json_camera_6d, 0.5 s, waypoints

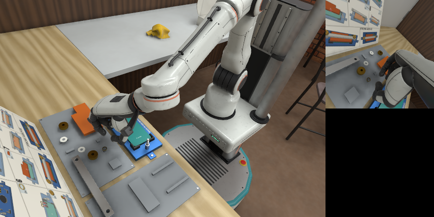R -173 93 729, -17 71 68, -86 -44 25, 7, tips 24 46 155, 25 88 156, 8 61 106, -14 57 94, -30 55 85. Base. Camera 616, 12 -73 -67
{"arm": {"position": [-0.173, 0.093, 0.729], "rotation": [-0.475, 0.548, -0.689, -0.863, -0.441, 0.246], "gripper": 0.007, "thumb": [0.024, 0.046, 0.155], "index": [0.025, 0.088, 0.156], "middle": [0.008, 0.061, 0.106], "ring": [-0.014, 0.057, 0.094], "little": [-0.030, 0.055, 0.085]}, "base": [0.000, 0.000, 0.000]}

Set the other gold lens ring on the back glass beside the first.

{"arm": {"position": [-0.177, 0.107, 0.722], "rotation": [-0.641, 0.459, -0.616, -0.751, -0.542, 0.378], "gripper": 0.007, "thumb": [0.024, 0.046, 0.155], "index": [0.025, 0.088, 0.156], "middle": [0.009, 0.061, 0.105], "ring": [-0.014, 0.056, 0.093], "little": [-0.030, 0.056, 0.085]}, "base": [0.000, 0.000, 0.000]}
